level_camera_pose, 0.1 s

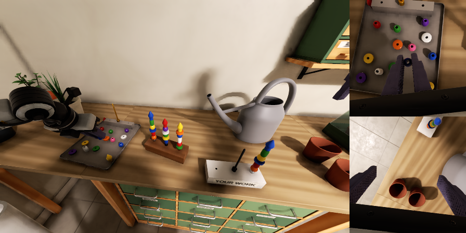R 418 117 192, 0 100 0, -24 0 97, 128. L -321 352 361, -1 87 50, 100 0 3, 16. Base. Head 6 35. Camera 445, 0 57 82, 100 0 0
R605529298500600500476500597128 L420588340499587550600500503016 B500500500 E500500

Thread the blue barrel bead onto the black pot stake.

L423585340500587550600500500000
